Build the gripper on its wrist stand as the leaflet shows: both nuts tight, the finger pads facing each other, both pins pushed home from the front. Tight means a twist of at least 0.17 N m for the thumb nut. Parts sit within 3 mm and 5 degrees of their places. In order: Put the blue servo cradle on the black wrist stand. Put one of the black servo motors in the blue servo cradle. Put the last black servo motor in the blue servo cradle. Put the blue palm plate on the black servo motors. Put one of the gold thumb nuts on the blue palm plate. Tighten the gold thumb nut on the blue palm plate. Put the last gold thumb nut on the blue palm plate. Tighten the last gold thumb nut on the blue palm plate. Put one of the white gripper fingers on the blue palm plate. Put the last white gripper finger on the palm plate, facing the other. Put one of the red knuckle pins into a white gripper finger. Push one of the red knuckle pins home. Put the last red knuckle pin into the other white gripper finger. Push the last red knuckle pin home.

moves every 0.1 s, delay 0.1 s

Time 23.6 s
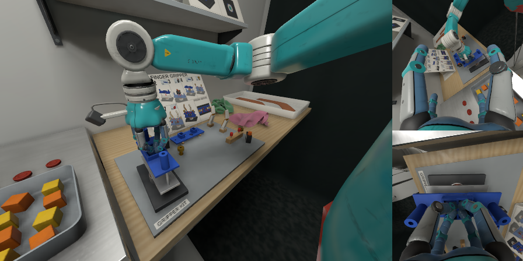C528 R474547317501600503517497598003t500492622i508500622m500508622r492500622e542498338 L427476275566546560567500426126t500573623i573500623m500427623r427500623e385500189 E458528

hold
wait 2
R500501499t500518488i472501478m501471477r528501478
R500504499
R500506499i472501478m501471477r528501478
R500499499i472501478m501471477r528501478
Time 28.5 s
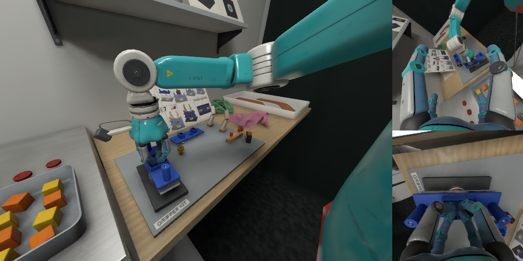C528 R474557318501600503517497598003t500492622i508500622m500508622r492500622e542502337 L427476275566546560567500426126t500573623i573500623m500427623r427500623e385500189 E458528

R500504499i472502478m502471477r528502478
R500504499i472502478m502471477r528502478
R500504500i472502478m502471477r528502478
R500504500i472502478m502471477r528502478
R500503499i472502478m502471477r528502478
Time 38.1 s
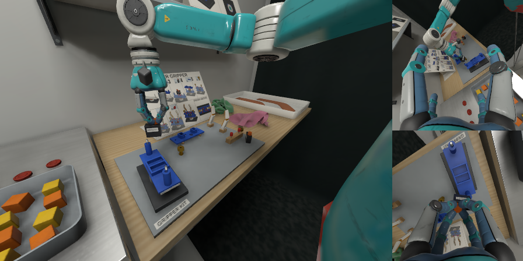C528 R473533331503600493410505544010t500489622i511500623m500512623r488500622e543485343 L427476275566546560567500426126t500573623i573500623m500427623r427500623e385500189 E458528

R502505483498476501500i477501485r521501487
R502509487499482501500i477502485r521502487
R501514492499489500500i477502485r521502487
R501518496500495500500i477502485r521502486
R500518498i477502485r521502486e501514497
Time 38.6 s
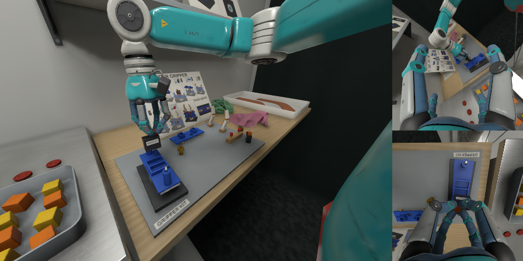C528 R474538323505600492400506505010t500489622i511500623m500512623r488500623e542487342 L427476275566546560567500426126t500573623i573500623m500427623r427500623e385500189 E458528

R501516499i477502485r521502486
R501510500i477502485r521502487
R501506499i477502485r521502487
R500502499i477502485r521502487
Ri477502485r521502487
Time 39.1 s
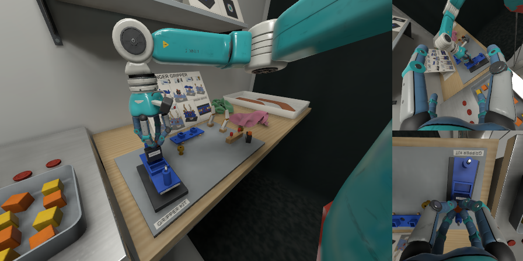C528 R474545322505600493400506504010t500489622i511500623m500512623r488500622e542492341 L427476275566546560567500426126t500573623i573500623m500427623r427500623e385500189 E458528

Ri477502485r521502486
Ri477502485r521502486
Ri477502485r521502487
Ri477502485r521502487
Ri477502485r521502487
Ri477502485r521502486
Ri477502485r521502486
R501500500i477502485r521502487
R501501500i477502485r521502487
R501502500500501500500i477502485r521502487
R500503500500502500500i477502485r521502487
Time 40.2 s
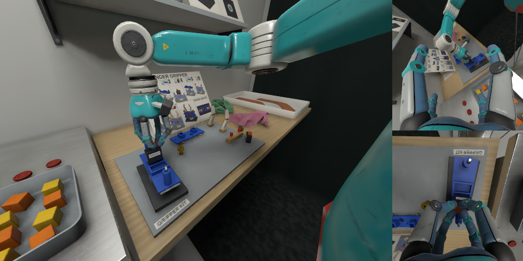C528 R474546322505600493400506504010t500489622i511500623m500512623r488500622e542492340 L427476275566546560567500426126t500573623i573500623m500427623r427500623e385500189 E458528

R500503500i477502485r521502486
R501498499i477502485r521502486
Rt500516490i474502482m500474483r524502484
R500499500i474502482r524502484
Ri474502482r524502484
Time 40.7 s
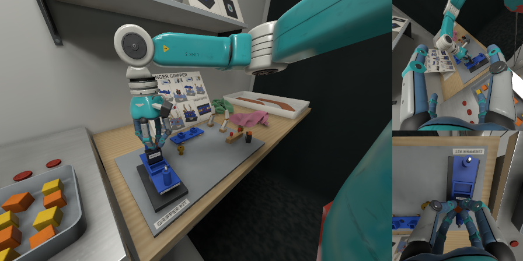C528 R474547323505600493400506505010t500489622i511500623m500512623r488500622e542492340 L427476275566546560567500426126t500573623i573500623m500427623r427500623e385500189 E458528

Ri474502482r524502484
Ri474502482r524502484
Rt500515491i475502484m500475484r523502485
R501500499t500514491i477502485m500477485r521502486
R501502499t500514492i477502485m500477486r521503487
R501504499i477503485r521503487
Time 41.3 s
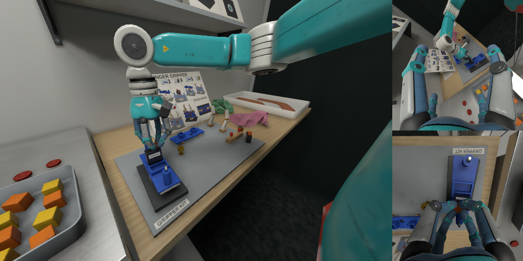C528 R474547323505600493400506505010t500489622i511500623m500512623r488500622e542493340 L427476275566546560567500426126t500573623i573500623m500427623r427500623e385500189 E458528

R501505499t500516490i474502482m500474483r524502484
R500499500t500518487i471502478m500471479r527502480
R500498500t500519487i471502478r528502480
Ri471502478r528502480
R501499499t500518488i471502478r528502480
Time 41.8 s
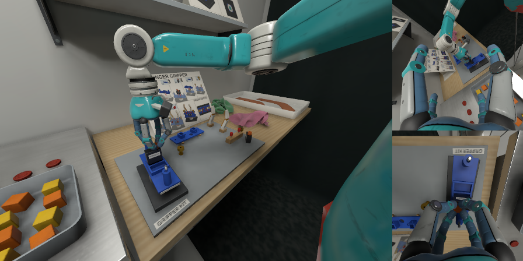C528 R474547323505600493400506505010t500489622i511500623m500512623r488500622e542492340 L427476275566546560567500426126t500573623i573500623m500427623r427500623e385500189 E458528

Ri471502478r528502480
Ri471502478r528502480
R501499499t500514492i476503485m500476485r522503486
R502498498502500502500i477503485r522503486
R503498497505500504500t500513492i477503485m500477485r521503486
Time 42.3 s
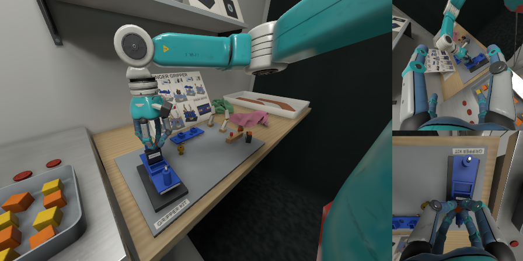C528 R474547323505600493400505505010t500489622i511500623m500512623r488500622e542492340 L427476275566546560567500426126t500573623i573500623m500427623r427500623e385500189 E458528

R503498497506499504500i477503485m500477486r521503487
R502499497506499504500i477503485r521503487
R501501498i477503485r521503487
R501503499i477503485r521503487
R501504499t500514492i476503485m500476485r522503486
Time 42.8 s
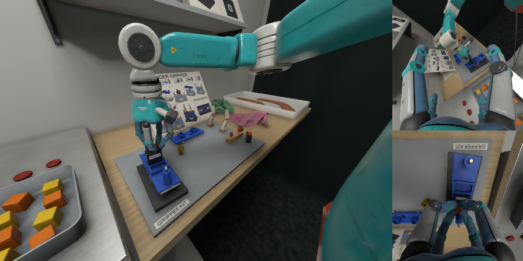C528 R475547322499600501400498504010t500489622i511500623m500512623r488500622e545492341 L427476275566546560567500426126t500573623i573500623m500427623r427500623e385500189 E458528

R500498500t500517490i473503481m500473482r525503483
R500498500t500518488i472503479m500472480r526503481
Ri472503479r526503481
Ri472503479r526503481
Rt500517489i472503480r526503481
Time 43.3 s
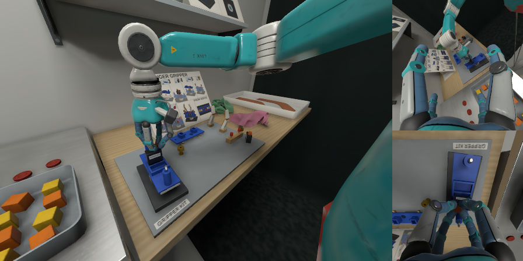C528 R475547322499600501400499504010t500489622i511500623m500512623r488500622e545492341 L427476275566546560567500426126t500573623i573500623m500427623r427500623e385500189 E458528

R501499499i472503480r526503481
Rt500515491i475503483m500475484r523503485
R501500499t500513492i477503485m500477486r521503487
R501502499i477503485r521503487
R501504499t500515491i476503484m500476484r523503485
R501505500t500517490i473503481m500473482r525503483
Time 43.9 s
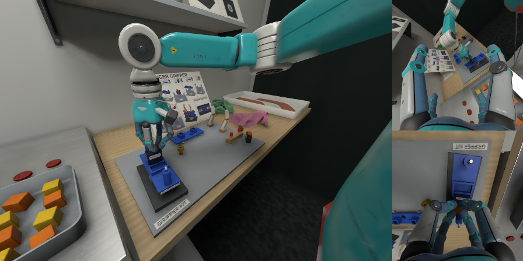C528 R475547322499600501400498504010t500489622i511500623m500512623r488500622e545493341 L427476275566546560567500426126t500573623i573500623m500427623r427500623e385500189 E458528

R500498500t500520487i470503477m500470478r529503479
Ri470503477r528503479
Ri470503477r529503479
R501499499i470503477r528503479
Ri470503477r528503479
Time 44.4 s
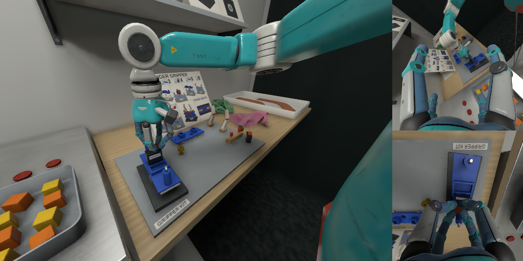C528 R475547322499600501400499504010t500489622i511500623m500512623r488500622e545492341 L427476275566546560567500426126t500573623i573500623m500427623r427500623e385500189 E458528

Ri470503477r528503479
Rt500515491i476503483m501476484r522503485
R500500500t500513492i477503485m501477486r521503487
R499500500i477503485r521503487
Rt500515491i476503484m501476485r522503486
R501501501t500517489i473503481m501473482r525503483
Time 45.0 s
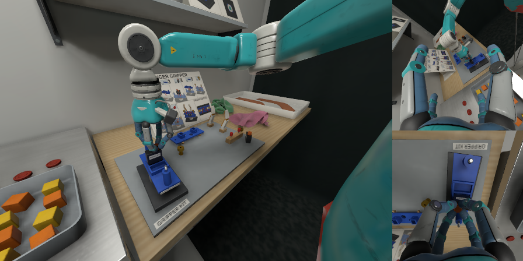C528 R475547322499600501400499504010t500489622i511500623m500512623r488500622e544492341 L427476275566546560567500426126t500573623i573500623m500427623r427500623e385500189 E458528

Rt500519488i471503478m501471479r528503480
R502500500t500520487i470503477m501469478r529503479
R503500500i470503477r529503479
R503501499t500519487i470503477r529503479
R502501498i470503477m501469477r528503479
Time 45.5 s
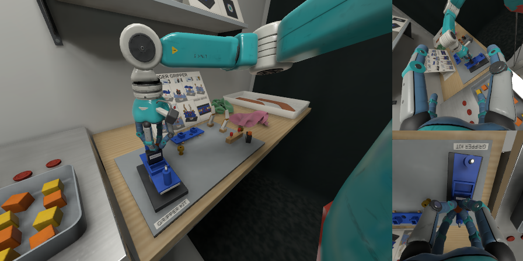C528 R475547322499600501400498504010t500489622i511500623m500512623r488500622e545492341 L427476275566546560567500426126t500573623i573500623m500427623r427500623e385500189 E458528

R501500498i470503477m501470478r528503479
R500500498i470503477r528503479
R499500498i470503476r528503479
R499501499i470503476m501469477r528503479
R499501499i470503476r528503479
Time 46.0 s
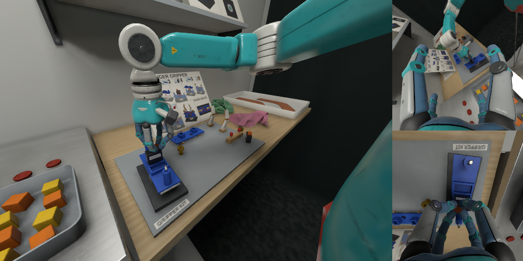C528 R475547321499600501400499505010t500489622i511500623m500512623r488500622e545492341 L427476275566546560567500426126t500573623i573500623m500427623r427500623e385500189 E458528

R499500500i470503477r528503479
Ri470503477r528503479
R500500500i470503477r528503479
Ri470503477r528503479
Ri470503477m501470478r528503479
Ri470503477m501470478r528503479
Ri470503477r528503479
Ri470503477m501469477r528503479
Ri470503477m501469477r528503479
R499501499i470503477r528503479
R498500500i470503477m501470478r528503479
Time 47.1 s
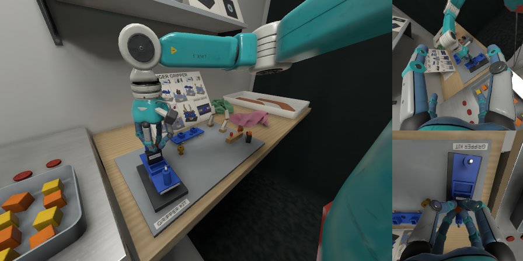C528 R475547322499600501400499504010t500489622i511500623m500512623r488500622e545492341 L427476275566546560567500426126t500573623i573500623m500427623r427500623e385500189 E458528

R498500501i470503477m501469477r528503479
R500501501i470503477m501469477r528503479
R501501501i470503477m501469477r528503479
R502500501i470503477m501470478r528503479
R503500501i470503477m501470478r528503479
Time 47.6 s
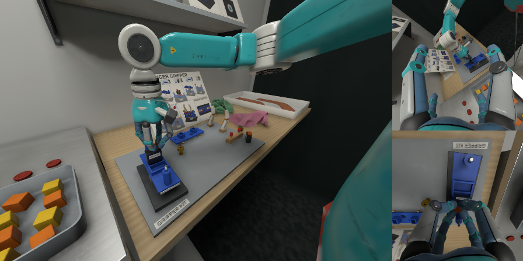C528 R475547322499600501400499504010t500489622i511500623m500512623r488500622e544492341 L427476275566546560567500426126t500573623i573500623m500427623r427500623e385500189 E458528

R504500500i470503477m501470478r528503479
R503501498i470503477r528503479
R503501497i470503477r528503479
R502500497i470503477r528503479
R501500498i470503477m501470478r528503480
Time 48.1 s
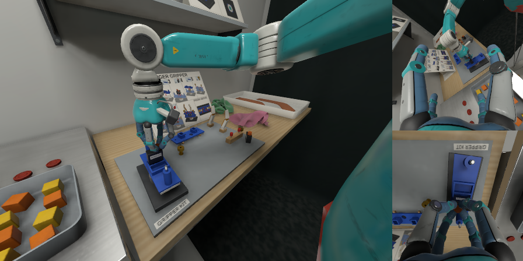C528 R476547322498600501400498504010t500489622i511500623m500512623r488500622e545492341 L427476275566546560567500426126t500573623i573500623m500427623r427500623e385500189 E458528

R500501497i470503476r528503479
Ri470503476r528503479
R499500498i470503477m501470478r528503480
R498498499t500515491i475504483m501475483r523504485
R497499500t500513492i477504485m501477485r521504487
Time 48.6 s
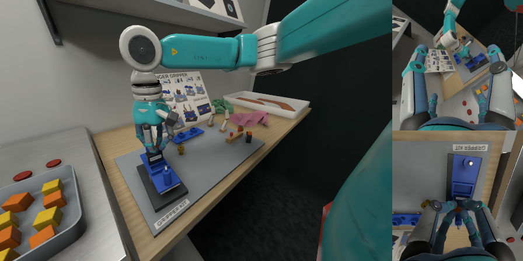C528 R475548321499600501400499505010t500489622i511500623m500512623r488500622e545493341 L427476275566546560567500426126t500573623i573500623m500427623r427500623e385500189 E458528

R498500500i477504485m501476485r521504487
R499500501i477504485m501476485r521504487
R500501501i477504485m501476485r521504487
R502501501i477504485r521504487
R503500500i477504485r521504487
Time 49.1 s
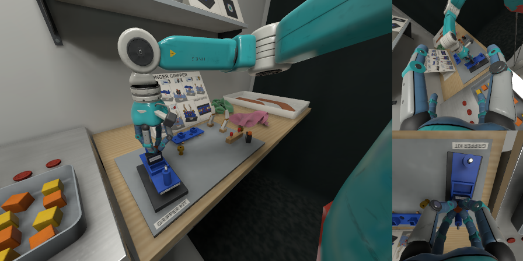C528 R475549321499600501400499504010t500489622i511500623m500512623r488500623e544493341 L427476275566546560567500426126t500573623i573500623m500427623r427500623e385500189 E458528

Ri477504485m501476484r521504486
Ri477504485m501476484r521504486
Ri477504485m501476484r521504486
Ri477504485m501476484r521504486
R500499500i477504485m501476484r521504486
R500501500i477504485m501476484r521504487
R501501499t500513493i477504485m501476484r521504487
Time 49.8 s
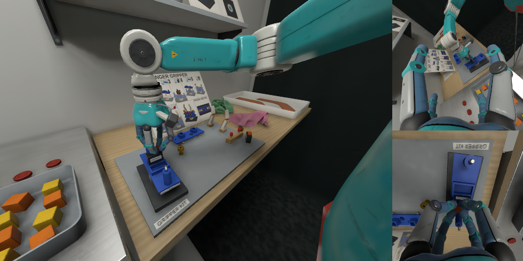C528 R475549322499600501400499504010t500489622i511500623m500512623r488500622e545493341 L427476275566546560567500426126t500573623i573500623m500427623r427500623e385500189 E458528

R501500499i477504485m501476484r521504487
Ri477504485m501476484r521504486
Rt500513492i477504485m501476484r521504486
Rt500515491i475504483m501473482r524504484
Rt500510495i484502491m500483491r515502492
Rt500502499i497500499m500497499r503500499
Rt500499500i501500500m500501500r499500500
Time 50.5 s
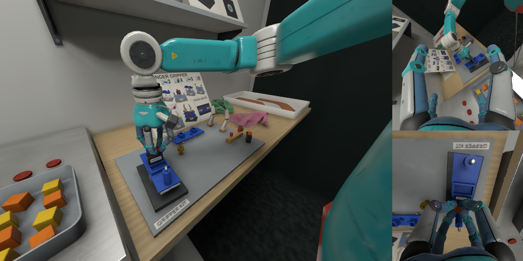C528 R475550322499600501400499504011t500489622i511500623m500512623r488500623e545493341 L427476275566546560567500426126t500573623i573500623m500427623r427500623e385500189 E458528

Rt500497500i502500500m500502500r498500500
Rt500496499i503500499m500503499r497500499
Rt500497500i503500500r497500500
Ri503500500m500503500r497500500
Rm500502500r498500500
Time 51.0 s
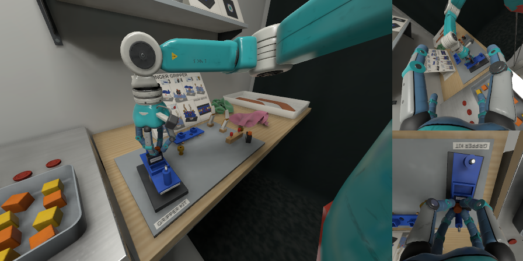C528 R475550322499600501400499504018t500484622i515500623m500516623r484500623e545493341 L427476275566546560567500426126t500573623i573500623m500427623r427500623e385500189 E458528

R501497500t500499500i502500500r499500500
R501492500501501501500t500499500
R504487501501504501500t500496500i504500500m500503500r497500500
R509485503500509502500
R516485507500515503500
R523488510500523505500
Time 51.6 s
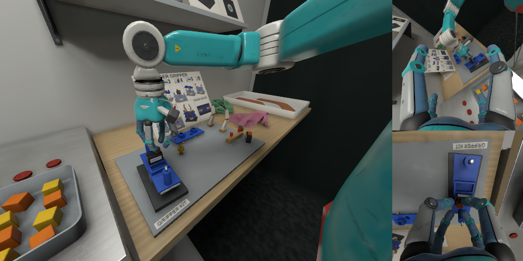C528 R477546323497600502401497511025t500481623i519500623m500519623r481500623e548491342 L427476275566546560567500426126t500573623i573500623m500427623r427500623e385500189 E458528

R528492513500529506500
R532496515499532507500
R533499515499534507500
R534500515500535507500
R533500515500535507500
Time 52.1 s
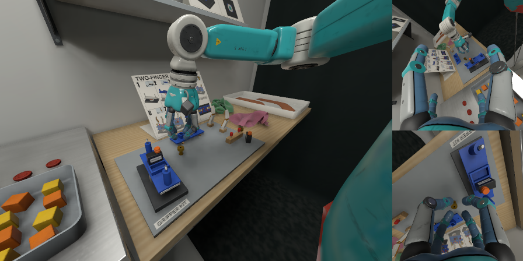C528 R492542330487599505422487562027t500480623i520500623m500520623r480500623e569489343 L427476275566546560567500426126t500573623i573500623m500427623r427500623e385500189 E458528

R533500515500535507500
R534500516500535507500
R534500515500534507500
R533500515500535507500
R533500515500535507500
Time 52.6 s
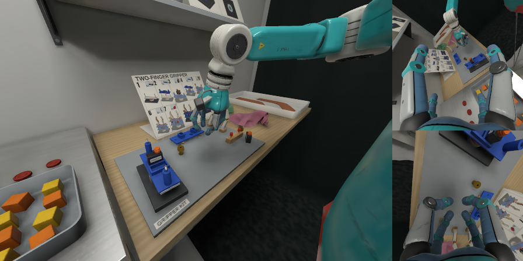C528 R510543339481597516479480596027t500480623i520500623m500520623r480500623e592484337 L427476275566546560567500426126t500573623i573500623m500427623r427500623e385500189 E458528

R533499515500535507500
R532499516500535507500
R533500516500535507500
R533500515500535508500
R532500515500535508500
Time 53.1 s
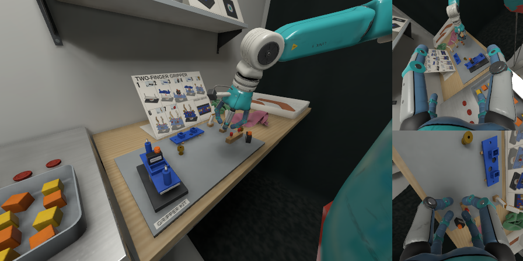C528 R528543348483594528545482587027t500480623i520500623m500520623r480500623e607474329 L427476275566546560567500426126t500573623i573500623m500427623r427500623e385500189 E458528

R532499515500535507500
R533499515499535507500
R533500516500535507500
R531500515500533507500
R527499513500530506500
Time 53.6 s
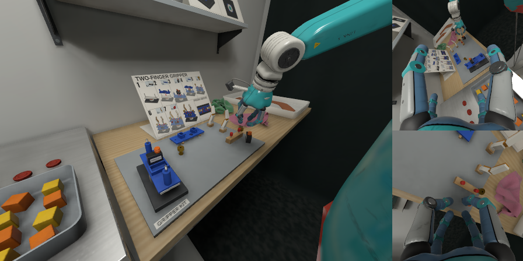C528 R546543357491593536591493540027t500480623i520500623m500520623r480500623e613461323 L427476275566546560567500426126t500573623i573500623m500427623r427500623e385500189 E458528

R521499510500524505500
R515500507500516503500
R510499504500509502500
R505499501500504501500
hold
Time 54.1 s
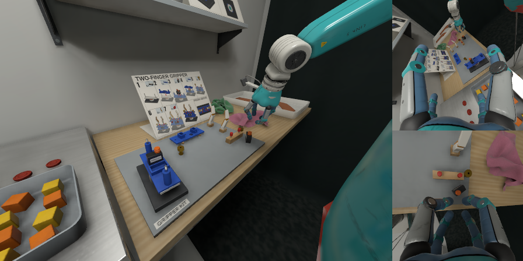C528 R557544362498592538600501502027t500480623i520500623m500520623r480500623e614454320 L427476275566546560567500426126t500573623i573500623m500427623r427500623e385500189 E458528

hold
hold
hold
R500502502497500500500
R500506504494500500500
R501512507489499499500
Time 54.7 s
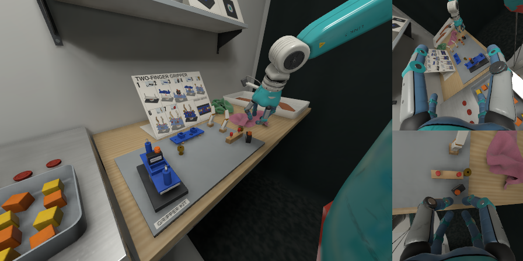C528 R557545363499594535600501501027t500480623i520500623m500520623r480500623e614455321 L427476275566546560567500426126t500573623i573500623m500427623r427500623e385500189 E458528

R501517511485499499500
R501522512483498500500
R500525512482498500500
R500523510485499500500
R500520507490499500500
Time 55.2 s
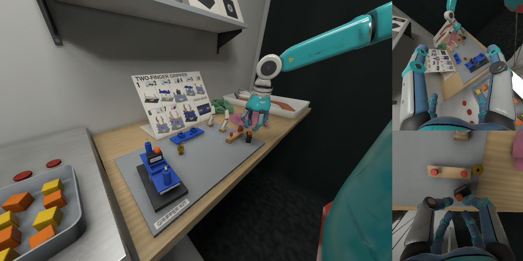C528 R557557369500600507600500503027t500480623i520500623m500520623r480500623e612472325 L427476275566546560567500426126t500573623i573500623m500427623r427500623e385500189 E458528

R501515503495499500500
R500510500498499500500
R500506499
R501503500
R501501500
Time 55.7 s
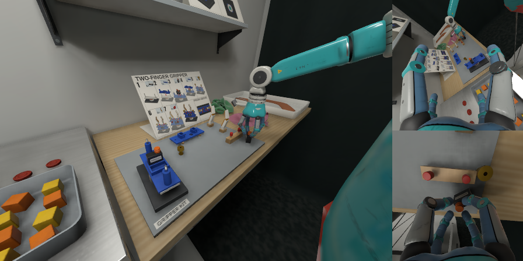C528 R557564370500600500600500504027t500480623i520500623m500520623r480500623e608482328 L427476275566546560567500426126t500573623i573500623m500427623r427500623e385500189 E458528

hold
hold
Rt500503500i496500500m500496500r503500500
Rt500504500i495500500m500495500r504500500
Ri495500500m500495500
Rt500504501i495500500m500495500r504500501
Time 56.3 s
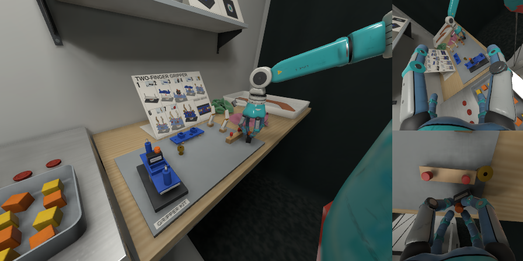C528 R557564370500600500600500504021t500483623i517500623m500517623r482500623e608482328 L427476275566546560567500426126t500573623i573500623m500427623r427500623e385500189 E458528

Rt500504501i495500500m500495500r504500501
Rt500504500i497500500m500494500r505500500
Rt500506499i500500499m500499499r506500499
Rt500506499i500500499m500500499r506500499
Rt500501500r506500500
